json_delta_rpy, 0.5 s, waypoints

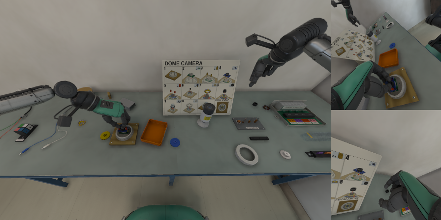R 632 -387 903, 1 0 -100, 87 -50 1, 20, tips 14 23 125, 15 70 126, 6 44 74, -10 41 66, -21 39 59. L 475 193 781, 2 1 -100, -19 98 1, 5, tips 16 -36 124, 24 -55 125, 6 -58 126, -10 -40 59, -21 -40 53. Base. Head 0 32. Camera 202 0 1177, 68 0 -74, 0 -100 0

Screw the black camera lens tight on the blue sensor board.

{"right": {"position": {"x": 0.1, "y": -0.1, "z": -0.4}, "thumb": {"thumb_x": 0.1, "thumb_y": -0.2, "thumb_z": 0.0}, "index": {"index_x": -0.1, "index_y": 0.0, "index_z": 0.1}, "middle": {"middle_x": -0.1, "middle_y": -0.2, "middle_z": -0.8}, "ring": {"ring_x": 0.0, "ring_y": 0.0, "ring_z": 0.1}, "little": {"little_x": -0.6, "little_y": 0.0, "little_z": -0.6}}, "left": {"position": {"x": 2.0, "y": -0.9, "z": -0.2}, "rotation": {"roll": -0.2, "pitch": 0.0, "yaw": -64.0}, "grip": 0.00, "thumb": {"thumb_x": -0.6, "thumb_y": -10.2, "thumb_z": -3.6}, "index": {"index_x": -1.0, "index_y": 3.7, "index_z": -2.3}, "middle": {"middle_x": -0.2, "middle_y": 7.6, "middle_z": -3.3}, "ring": {"ring_x": -0.5, "ring_y": -1.3, "ring_z": -2.6}, "little": {"little_x": -0.1, "little_y": -1.0, "little_z": -2.3}}, "base": {"forward": 0.1, "left": -0.1, "turn_left": 0.0}}
